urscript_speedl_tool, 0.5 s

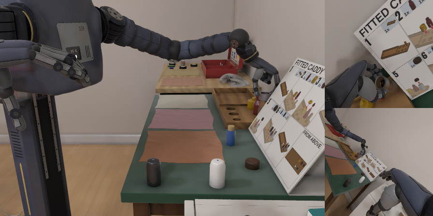R -182 118 445, 43 87 25, 75 -50 43, 96, tips 15 -12 123, 21 106 124, 4 106 125, -13 107 122, -28 104 102. L 373 268 1035, 0 100 0, -100 0 6, 35, tips 15 -20 124, 24 -70 125, 6 -70 125, -10 -43 55, -22 -42 50. Base. Camera 1150, -1 29 96, 100 3 0

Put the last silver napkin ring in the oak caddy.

speedl(in_tool([0.000, 0.000, 0.000, 0.00, 0.00, 0.00]), a=5) # right
rq_move(0) # right
set_thumb([0.000, 0.000, 0.000]) # right
set_index([0.000, 0.000, 0.000]) # right
set_middle([0.000, 0.000, 0.000]) # right
set_ring([0.000, 0.000, 0.000]) # right
set_little([0.000, 0.000, 0.000]) # right
speedl(in_tool([0.000, 0.001, 0.024, 0.00, 0.00, 0.00]), a=5) # left
rq_move(202) # left
set_thumb([0.000, 0.000, 0.000]) # left
set_index([0.000, 0.000, 0.000]) # left
set_middle([0.000, 0.000, 0.000]) # left
set_ring([0.000, 0.000, 0.000]) # left
set_little([0.000, 0.000, 0.000]) # left
set_base([0.000, 0.000, 0.000])
